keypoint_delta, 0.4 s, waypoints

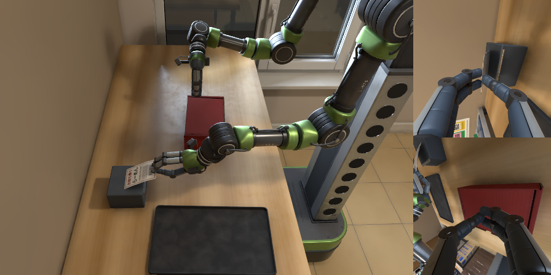R -13 776 990, 0 82 -58, 1 58 82, 0, tips 0 -4 144, 12 4 146, -12 4 146. L -127 800 638, -96 27 -5, 27 96 1, 0, tips 0 7 144, 12 -7 146, -12 -6 146. Base. Camera 928, 2 72 70, 100 -3 0

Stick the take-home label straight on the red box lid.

R500500501t500501500i500501500m500500500 L578481560496491499498491499t500494497i500504498m500506497 B500500500
